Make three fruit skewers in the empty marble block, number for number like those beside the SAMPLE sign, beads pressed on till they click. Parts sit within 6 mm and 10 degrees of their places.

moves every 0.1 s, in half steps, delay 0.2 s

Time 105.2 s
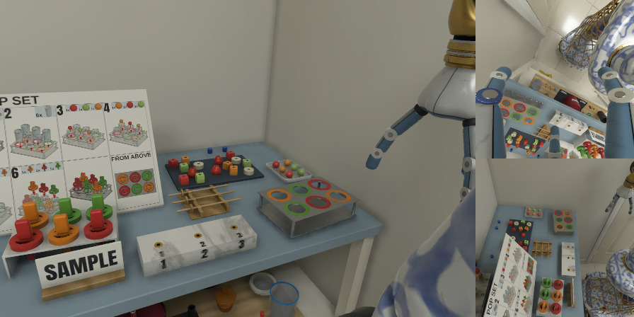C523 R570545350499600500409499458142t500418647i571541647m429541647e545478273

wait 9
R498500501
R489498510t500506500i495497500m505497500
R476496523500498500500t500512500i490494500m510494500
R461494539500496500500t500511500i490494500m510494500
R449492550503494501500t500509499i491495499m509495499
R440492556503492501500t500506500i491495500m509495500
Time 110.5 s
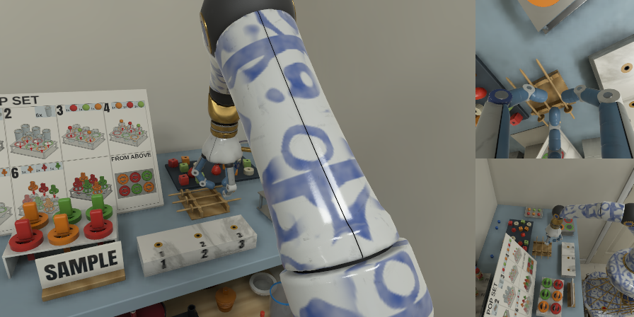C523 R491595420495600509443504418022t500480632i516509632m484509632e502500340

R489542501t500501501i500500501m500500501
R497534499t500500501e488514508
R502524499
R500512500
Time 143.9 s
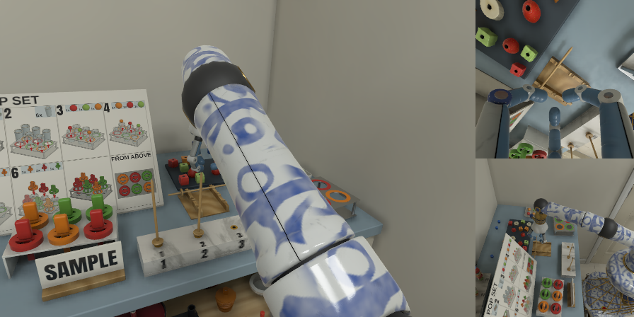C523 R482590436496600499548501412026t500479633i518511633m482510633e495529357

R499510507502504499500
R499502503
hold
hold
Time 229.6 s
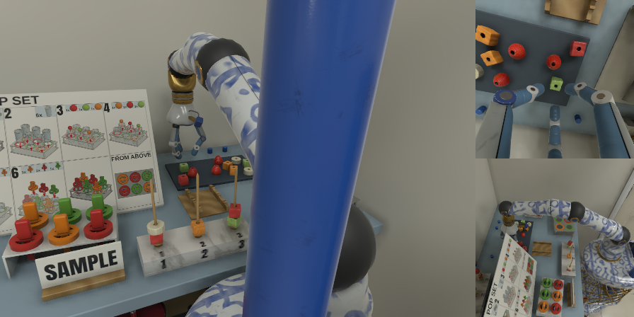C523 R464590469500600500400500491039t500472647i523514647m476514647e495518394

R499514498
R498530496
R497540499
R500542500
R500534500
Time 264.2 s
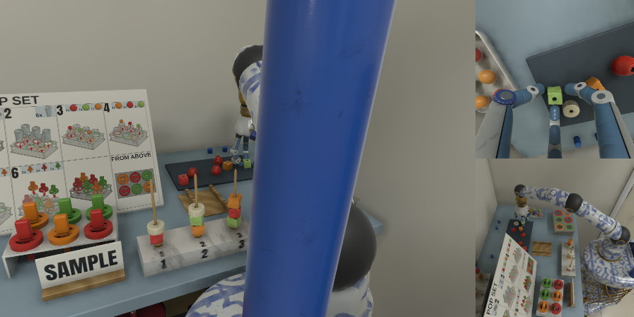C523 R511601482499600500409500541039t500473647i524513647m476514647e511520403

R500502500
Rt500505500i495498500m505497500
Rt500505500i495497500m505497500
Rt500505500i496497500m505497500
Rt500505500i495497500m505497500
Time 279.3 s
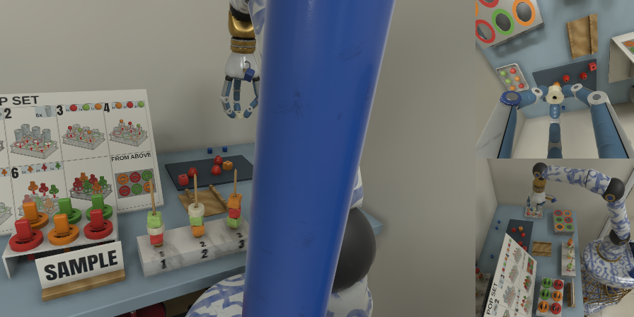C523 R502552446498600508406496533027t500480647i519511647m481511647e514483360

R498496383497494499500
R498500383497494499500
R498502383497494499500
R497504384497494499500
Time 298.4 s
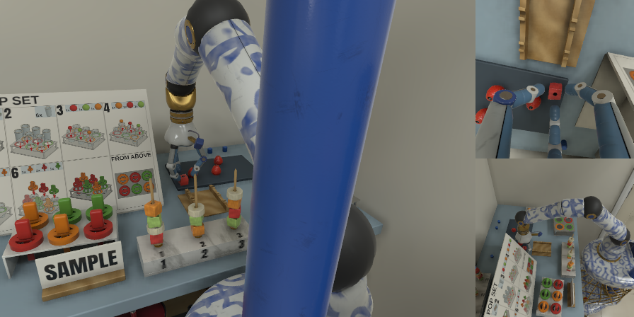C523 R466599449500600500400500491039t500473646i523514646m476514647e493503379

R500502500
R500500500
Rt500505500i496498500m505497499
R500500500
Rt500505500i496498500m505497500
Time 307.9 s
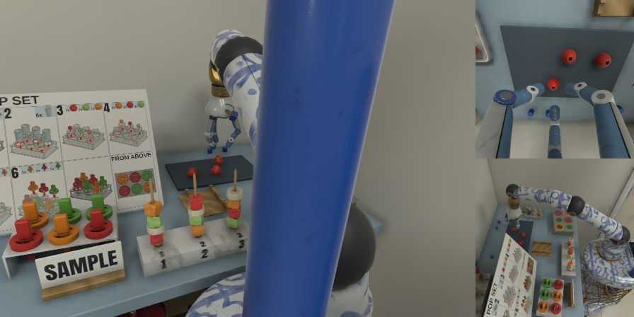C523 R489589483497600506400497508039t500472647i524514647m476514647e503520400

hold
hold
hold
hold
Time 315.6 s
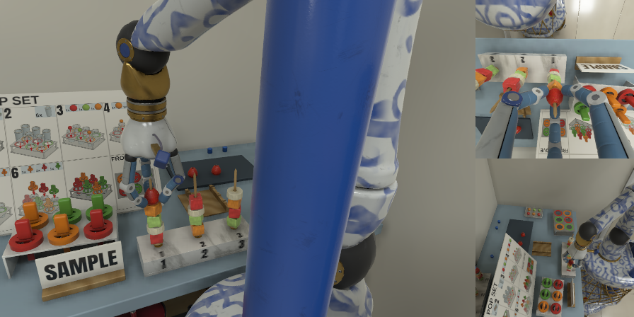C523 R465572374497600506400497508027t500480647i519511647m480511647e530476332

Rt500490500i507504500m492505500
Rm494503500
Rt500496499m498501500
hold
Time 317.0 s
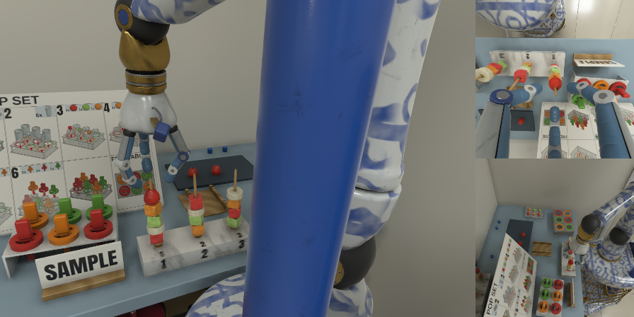C523 R466558376497600506400496508041t500471646i524514646m475514646e535476331

R527492600496500497500t500508498i492495497m509495497
R529498610t500496502i507504503m494503503
R530502612499500498500
R530506612499500498500m493504502
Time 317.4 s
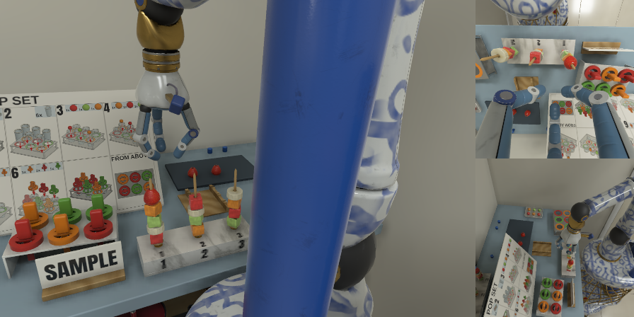C523 R470556396498600504400497508026t500477645i517510644m483510644e527476336

R530510612499500498500
R529516610499500498500e435520558
R529520610e436528565
R527526609501500497500
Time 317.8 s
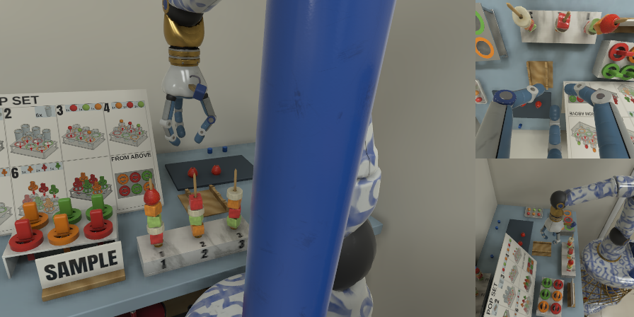C523 R476557416498600502400498508039t500472647i523513647m476514647e514479347

R529534608
R527544605500500500500
R527552600500500500500
R523562593
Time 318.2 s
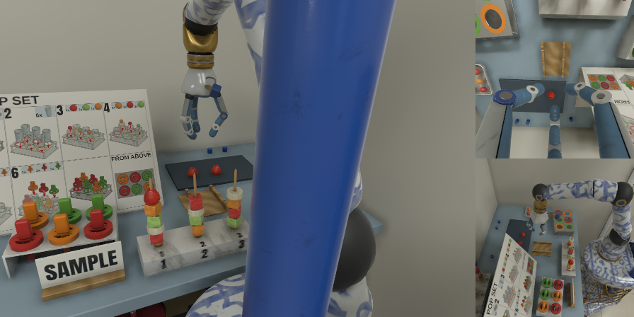C523 R482565441500600500400500508039t500472647i524513647m476514647e503487364

R522572585
R519584575
R516588565500500500500
R509574547
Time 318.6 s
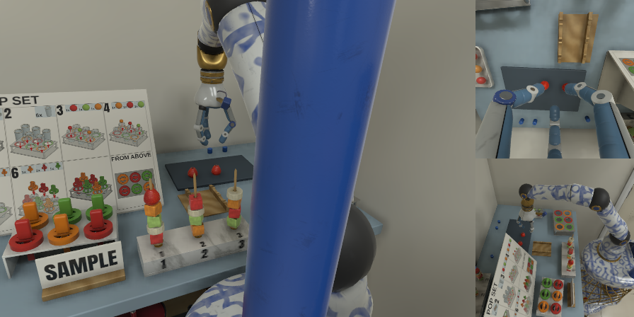C523 R487579460500600500400500508039t500472647i524513647m476514647e500500381

R505554529
R502530513
R500514504
hold
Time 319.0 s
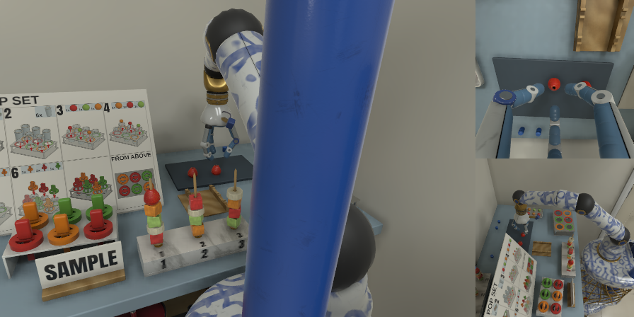C523 R488591466500600499400500508039t500472647i524513647m476514647e500508389

hold
hold
hold
hold
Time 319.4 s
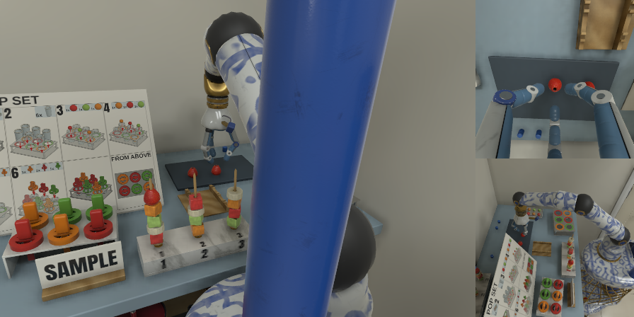C523 R488592467500600500400500508039t500472647i524513647m476514647e499508389

R500514500
R501530502
R501540502e489512505
R500540500e487512502
R499532498
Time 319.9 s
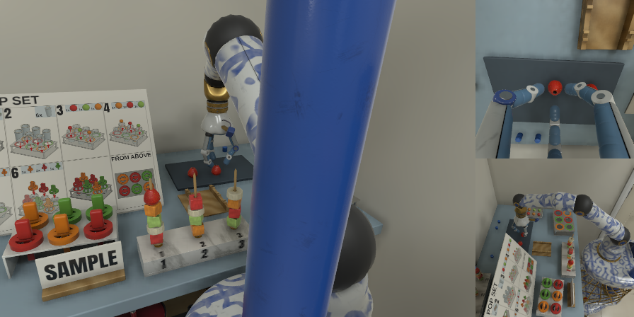C523 R488597467500600500400500508039t500472647i524513647m476514647e499509390

R500522500
R500510500503500501500
hold
hold
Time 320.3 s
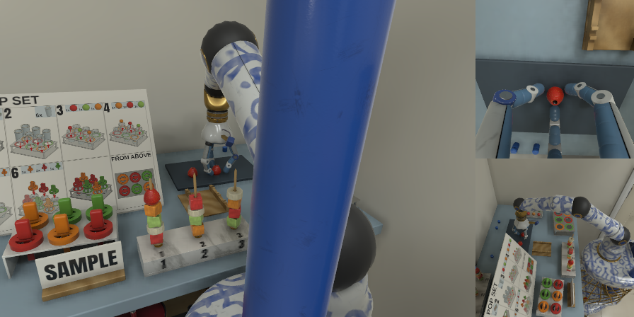C523 R488602467500600500400500508039t500472647i524513647m476514647e497511391

Rt500503500i497499500m502499500
R500500500t500506500i495497500m504498500
Rm504498500
Rt500506500i495497500m504498500
Rt500505500i495497500m504498500
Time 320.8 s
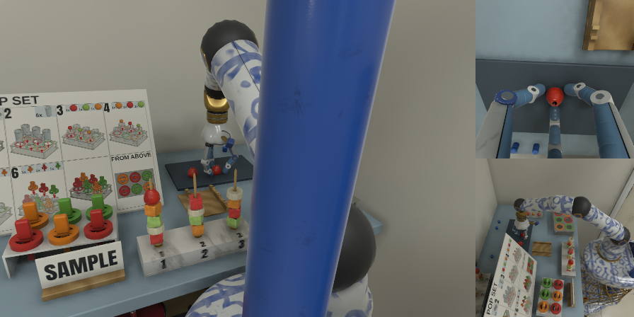C523 R488602467500600501400500508033t500476647i520512647m478513647e497511391

Rt500505500i495497500m504497500
Rt500501500i499499500m501500500
Rt500504498i495497497m504497498
R500502500
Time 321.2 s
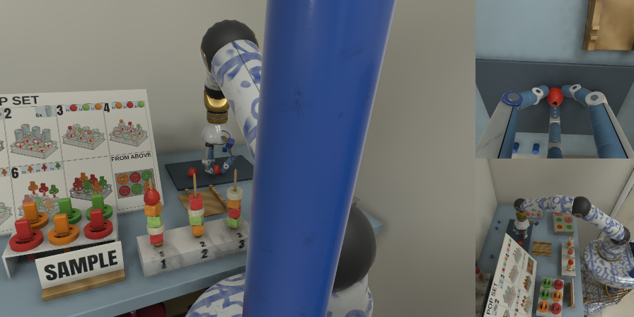C523 R488602467500600501400500508025t500480647i517510647m481511647e497511391

hold
Rm504498498
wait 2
R500476500
R500448500
R502416499
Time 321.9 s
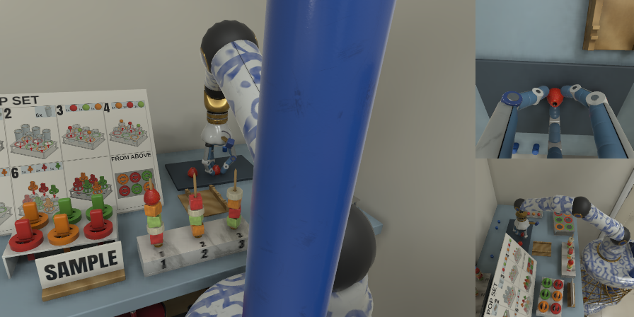C523 R488601467500600501400500508024t500481647i517510647m481511646e498510390

R502398495
R500390487
R498392474
R497398457
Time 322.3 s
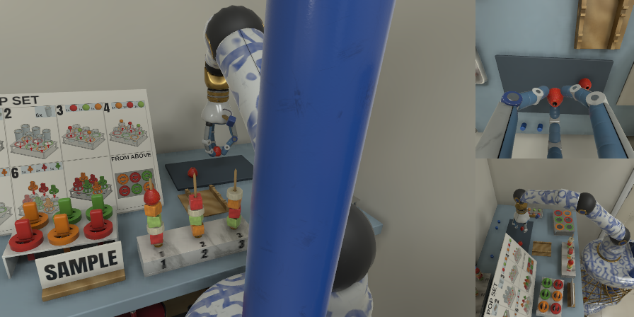C523 R488581466500600501400499508024t500481647i517510647m481511646e500503386

R495406440
R494418423497500499500
R493432412e512446420
R492446402
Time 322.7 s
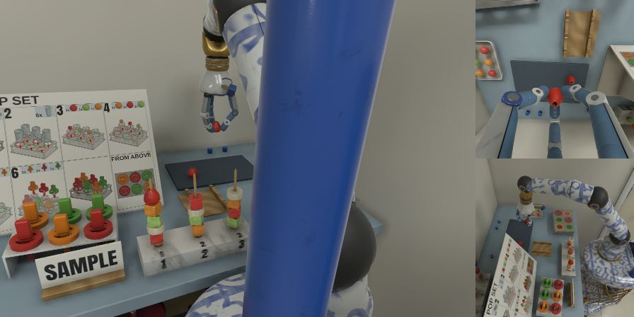C523 R487561454500600501400500508024t500481647i517510647m481511646e504492373

R490458393
R491470391
R490480389
R491488386
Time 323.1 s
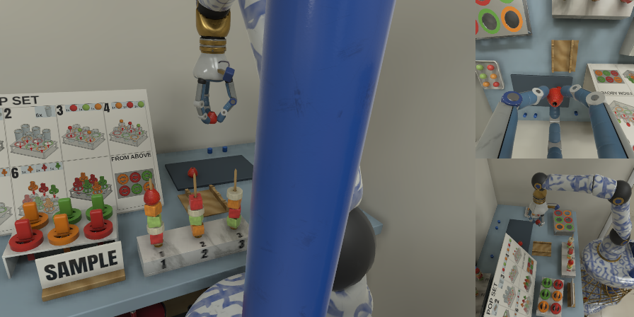C523 R486551430500600501400500508024t500481647i517510647m481511646e511481354

R491492386
R491498386
R488502385
R489508387
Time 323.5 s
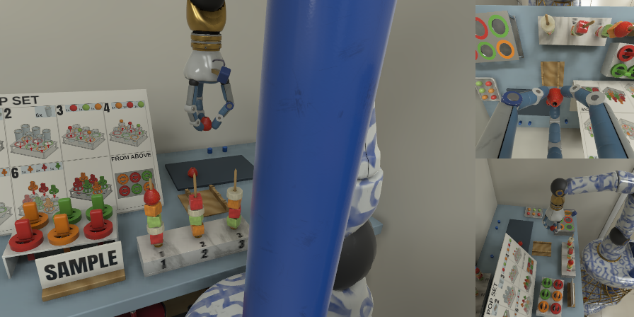C523 R484550409500600501400500508024t500481647i517510647m481511646e525476339

R490512393
R492512415
R494512443
R496508469
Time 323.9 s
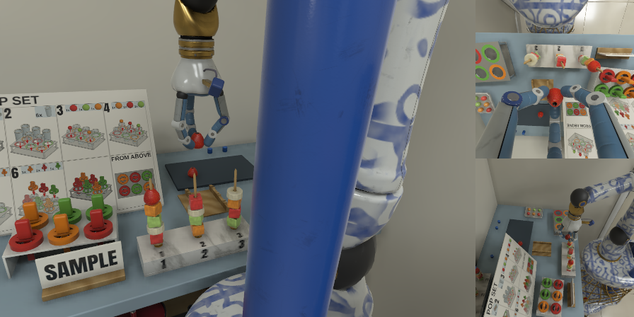C523 R483552388500600501400500508024t500481647i517510647m481511646e539476330

R499504485
hold
R499500498498500501500
hold
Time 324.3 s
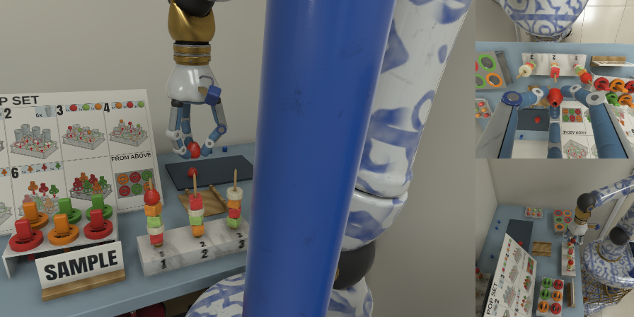C523 R482553383501600500400501508024t500481647i517510647m481511646e541476328

hold
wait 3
R503516496
R504532494
R502536495
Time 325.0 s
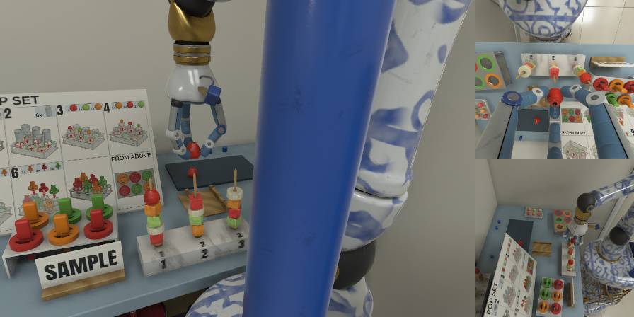C523 R482553383500600500400500508024t500481647i517510647m481511646e541476329

R501530497
R502526499i496497498m504499498
R502528499
R502538499
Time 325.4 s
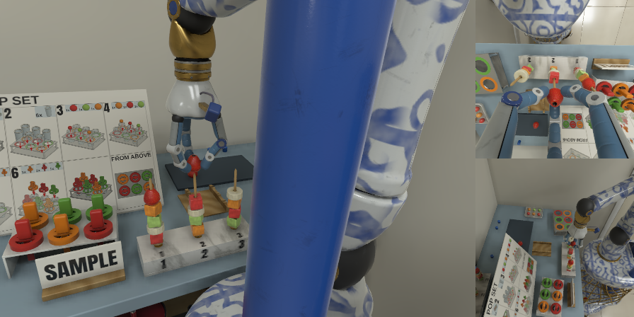C523 R483560382500600500400500508024t500481647i517510647m482511646e540476329

R503548501
R501544502
R501534502t500503499i497498499m503499500
R500520500t500501500i499499500m501500500
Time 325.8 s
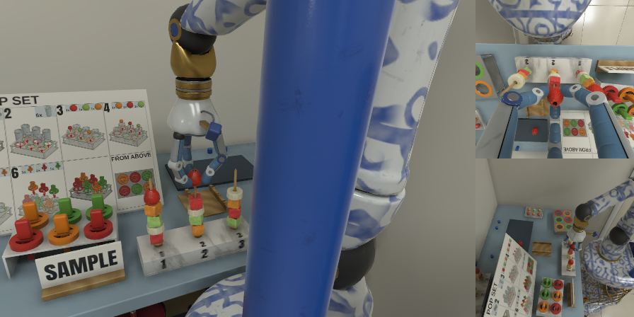C523 R483569382501600500400501508024t500481647i517510647m482511646e537476330

Rt500499500i501500500m499500500
Rt500498500i501501500
Rt500498500i502501500m498501500
Rt500498500m498502500
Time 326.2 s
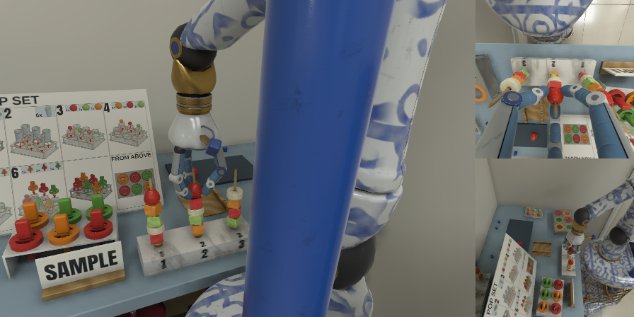C523 R483572382500600500400500508026t500480647i518510647m481512646e536476331

Rt500494500i505503500m495503500
Rt500491499i507504499m493504500
Rm495502500
Rt500496500
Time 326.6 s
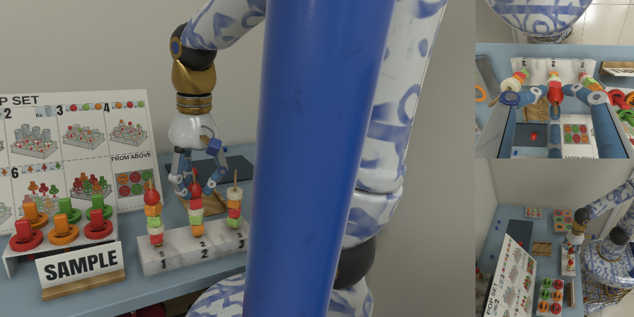C523 R483572382500600500400500508035t500475647i521512647m478514646e536476331

hold
hold
R502476499
R502452499
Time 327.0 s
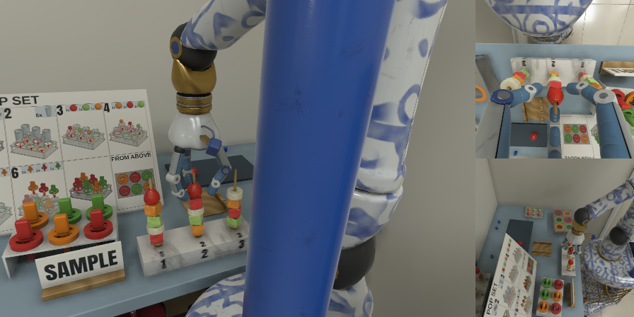C523 R483572382500600500400500508045t500469647i526515646m474515646e536476331

R500436500
R498438505t500503500i498499500m502499500
R497452526t500504499i496498499m504498499
R494468552t500511496i487493495m513492495
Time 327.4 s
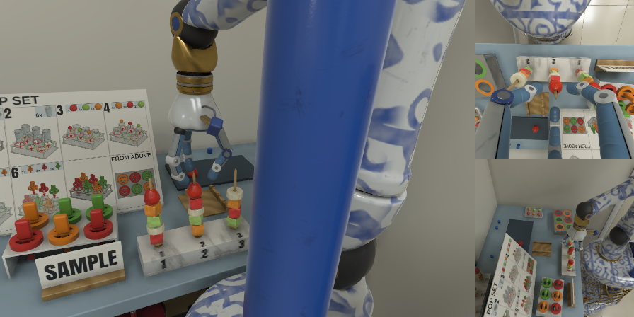C523 R483561382500600500400500508044t500470647i526515646m474515646e540476329

R489484581t500502500i498499500m502499500
R487492600t500507498i492495497m508495497
R485500610t500495502i506503503m494503503
R486506612i505503502
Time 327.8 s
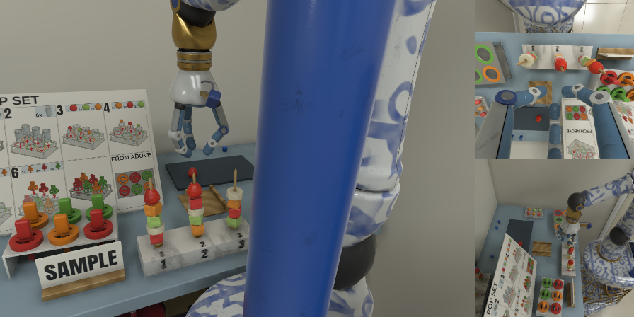C523 R481556398500600499400500508028t500477645i519511644m481511644e530475335

R486512612
R486518612e418530569
R485526610
R483534606
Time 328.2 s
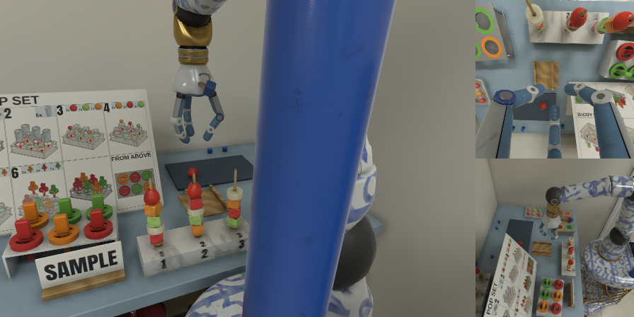C523 R478558421500600499400500508038t500473646i523513646m476513647e512480349

R487544605
R488554599
R488566590
R489578581
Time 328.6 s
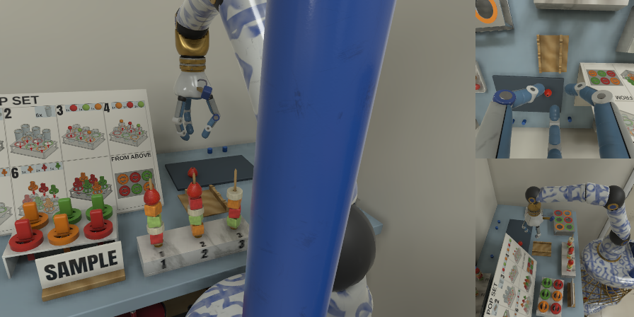C523 R474567442500600499400500508039t500473647i524514646m476513647e499490367

R490588570
R492590557
R494574538
R495554522
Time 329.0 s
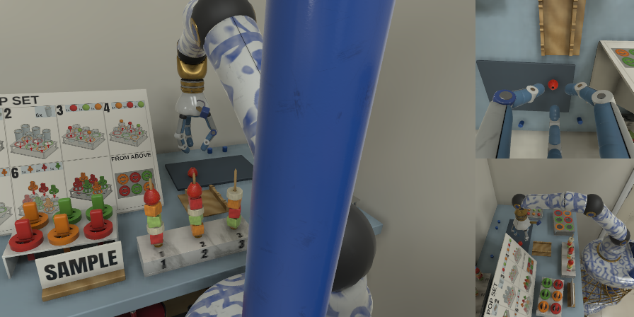C523 R472584457500600499400500508039t500473647i524514646m476513647e494503382

R498530510
R500512504
hold
hold
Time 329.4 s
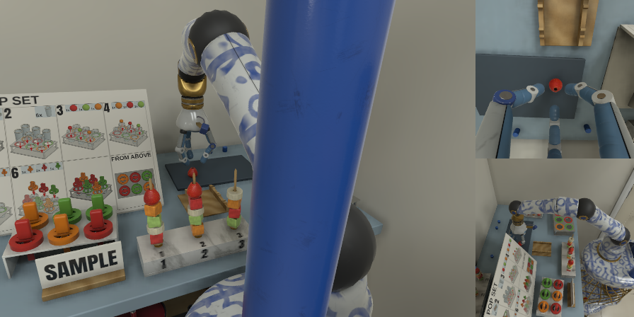C523 R472592460500600499400500508039t500473647i524514646m476513647e493507385

hold
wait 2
R497516499
R496530500
R497540499
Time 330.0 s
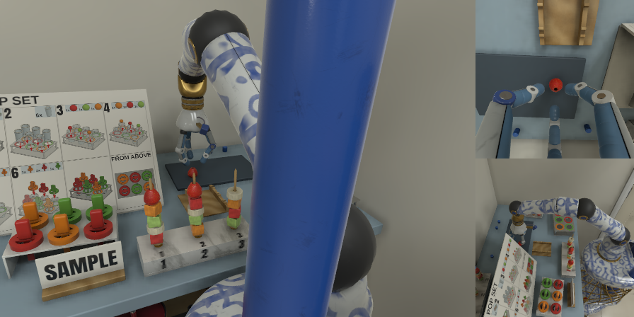C523 R472593460500600500400500508039t500473647i524514646m476513647e493508385

R500540500502500499500
R502532499
R500522500
R500510500e491506500
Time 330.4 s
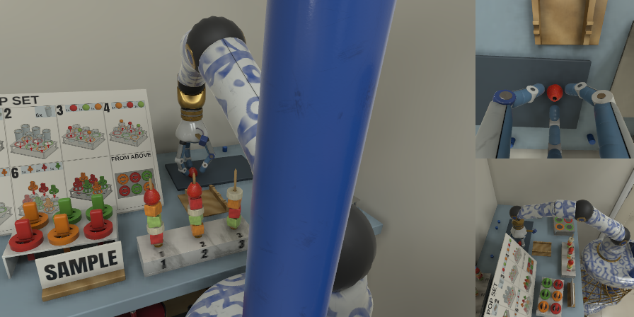C523 R471601460500600500400500508039t500473647i524514646m476513647e492510386

hold
hold
Rt500503500i498499500m503499500
R500500500t500505500i496498500m505498500
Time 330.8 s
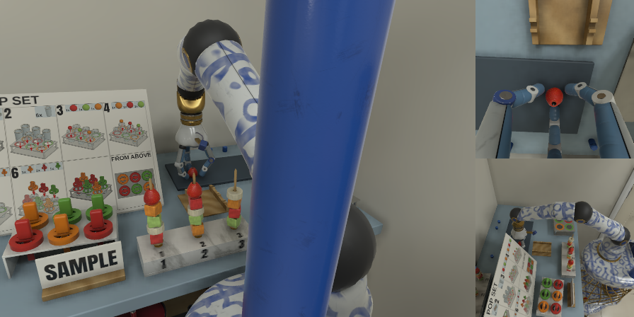C523 R471602460500600500400500508039t500473647i524514646m476513647e491511386

R500502500t500505500m505497500
Rt500505500i496498500m505497500
Rt500505500i496498500m505497500
Rt500505500i496498500m505497500
Rt500501500i500499500m502499499
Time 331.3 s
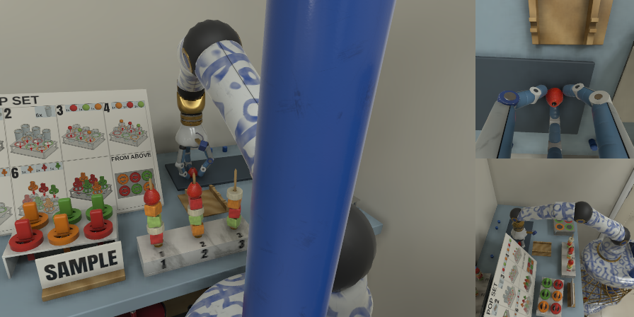C523 R471603460500600500400500508027t500479647i519511646m482511647e491511386

Rt500503498i496497498m505497497
hold
Ri496498498
hold
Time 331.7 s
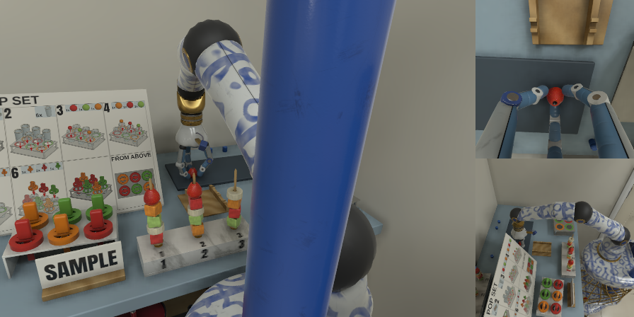C523 R471602460500600500400500508025t500480647i519510647m483510647e491511386

hold
R500476500
R500450500
R502422499
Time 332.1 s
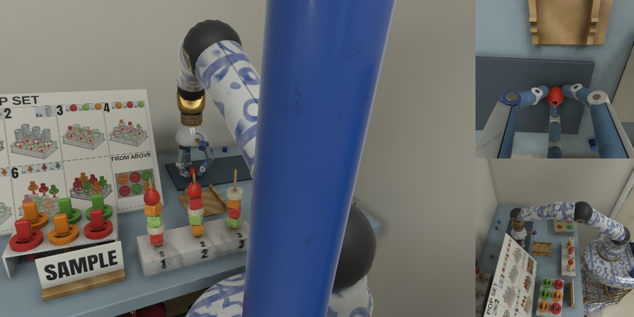C523 R471601460500600500400500508025t500480646i518510646m483510647e491510386

R503406496
R505396491
R506394481
R514400469
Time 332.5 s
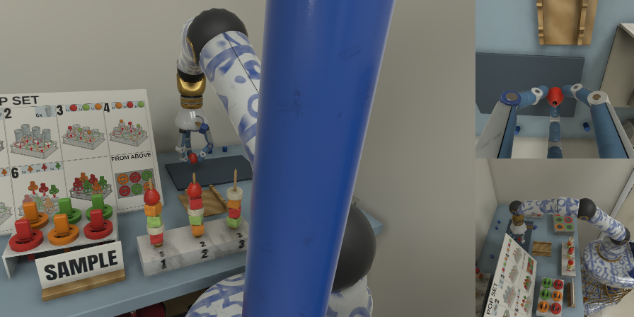C523 R471585460500600501400500508025t500480646i518510646m483510647e494504382

R518406455
R525416441
R529426428
R535440416e534444423
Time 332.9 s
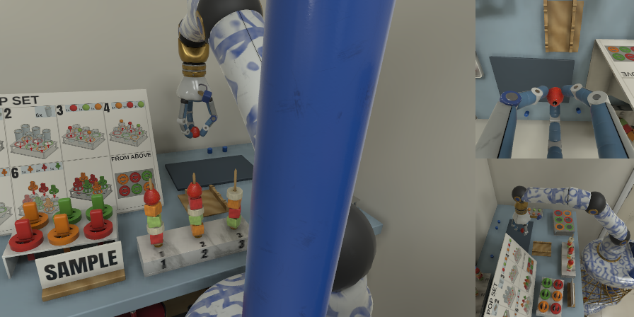C523 R474565453500600501400500508024t500480646i518510646m483510647e500494373

R537454411497502499500
R538468406
R541476402497500499500
R542484399
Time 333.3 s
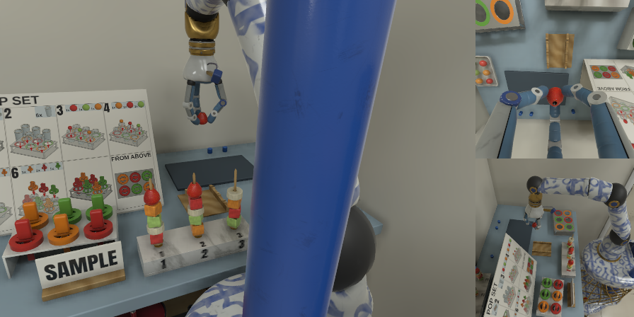C523 R482553435500600501400500508024t500480646i518510646m483510647e509482355

R542490399m503497499
R540496400497500499500
R539502398
R540508400
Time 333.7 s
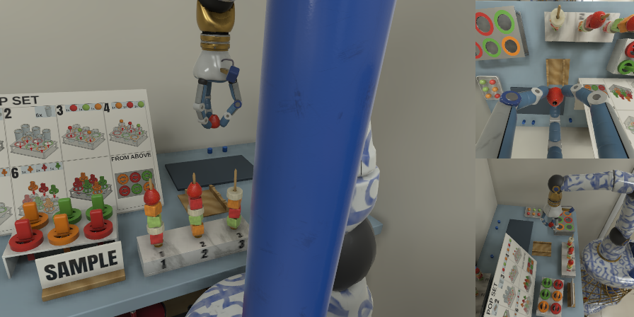C523 R491550415500600501400500508025t500480646i518510646m483510647e527476339

R538512406
R529512428
R518512451
R509508473
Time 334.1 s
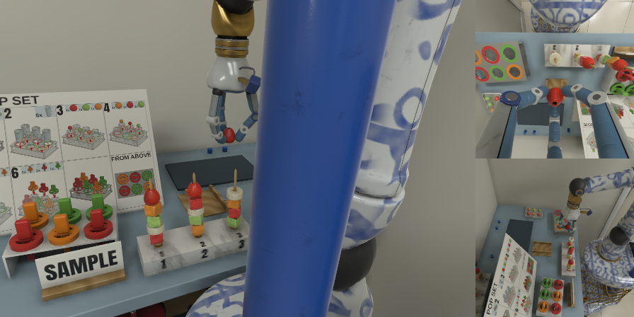C523 R499551395500600501400500508025t500480646i518510646m483510647e544477326

R505504488
R501502497
hold
hold
